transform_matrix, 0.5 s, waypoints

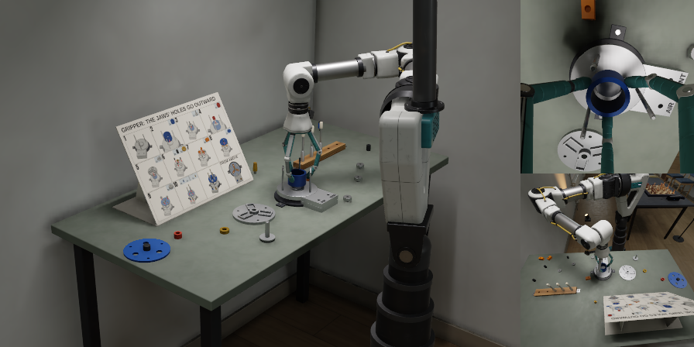R 404 -393 72, -1 0 -100, -77 64 1, 49, tips 0 -30 199, 27 16 199, -27 16 199. Base. Camera -204 1749 1043, 29 -87 -40, -95 -32 1
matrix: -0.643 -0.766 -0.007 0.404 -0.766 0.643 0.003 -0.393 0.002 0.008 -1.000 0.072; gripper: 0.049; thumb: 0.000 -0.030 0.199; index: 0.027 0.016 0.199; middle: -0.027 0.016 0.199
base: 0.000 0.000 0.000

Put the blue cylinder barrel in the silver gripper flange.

matrix: -0.644 -0.765 -0.004 0.403 -0.765 0.644 0.003 -0.392 0.000 0.004 -1.000 0.069; gripper: 0.034; thumb: 0.000 -0.017 0.197; index: 0.008 0.006 0.194; middle: -0.009 0.005 0.194
